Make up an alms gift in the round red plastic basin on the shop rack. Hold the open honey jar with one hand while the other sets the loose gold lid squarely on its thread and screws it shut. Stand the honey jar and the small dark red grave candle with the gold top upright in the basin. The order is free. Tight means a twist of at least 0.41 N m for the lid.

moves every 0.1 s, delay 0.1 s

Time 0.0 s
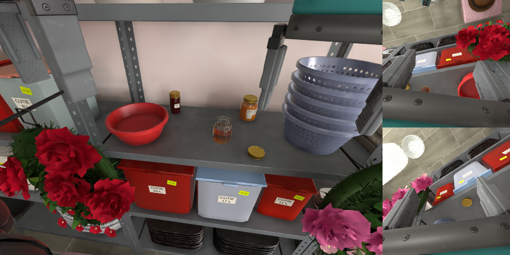C534 R536526296500600500414500552094e589483246 L460518299500600500414500552094e396481267

hold
R500497500 L500497500
R500491500e500491500 L500491500e500491500
R500484500e500483500 L500485500e500483500
R500483500e501482500 L500484500e499482500
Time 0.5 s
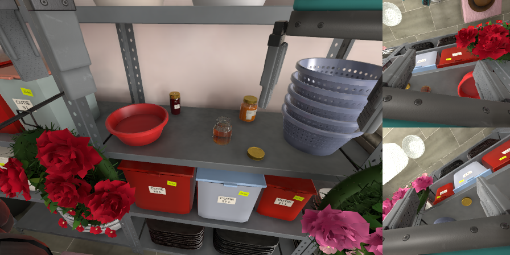C534 R535526296500600500414500552094e588483246 L460518299500600500414500552094e396480267

R500489500e501488500 L500489500e499488500
hold
L500499500
hold
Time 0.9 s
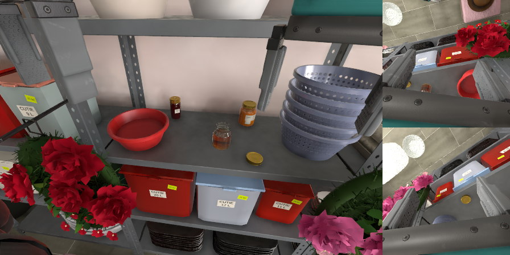C534 R535526296500600500414500552094e589483246 L460519299500600500414500552094e396481267

hold
hold
L499502504501497498500
L497504510501493495500
L495507519502487491500
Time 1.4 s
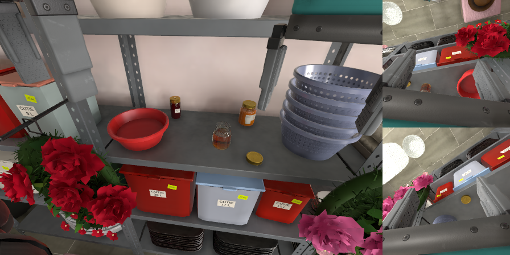C534 R535526296500600500414500552094e588483246 L460519300501600501413501550094e395481267

L493510527503481487500
L491513534503477484500e481528498
L489515538502474481500e482529494
L489515539500473479500e484528492
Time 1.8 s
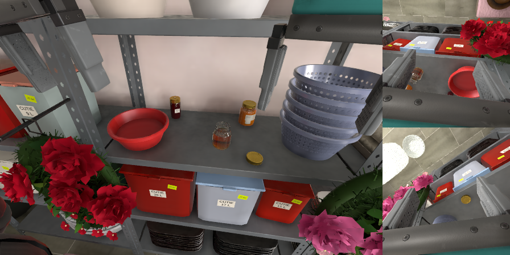C534 R536526296500600500414500552094e589483246 L457523311519598507405517526094e389491267

L489514539499474479500e488523491
L490512536498476481500
L491510531497480483500
L493507522498486488500
